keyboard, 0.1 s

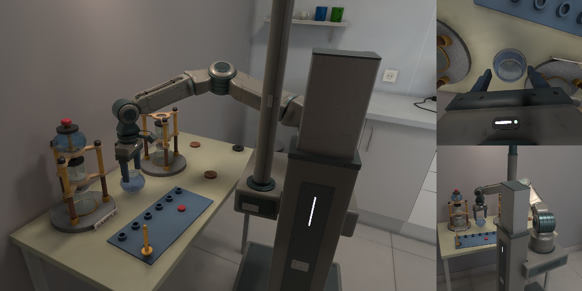R -279 539 875, 0 100 0, -18 0 -98, 79. Base. Camera 622, 2 44 90, 100 -4 0

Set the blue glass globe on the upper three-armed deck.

> q1 x34
